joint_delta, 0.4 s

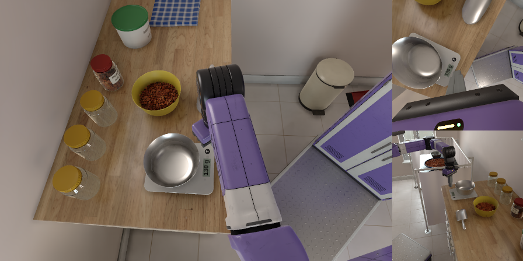R joints 18 91 87 104 -92 -92 -25, 517 -459 132, 0 0 -100, -99 12 0, 0. Torso joints 460. Camera 691 -299 710, -25 -36 -90, -75 66 -5

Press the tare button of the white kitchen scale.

R536451539431562533658501
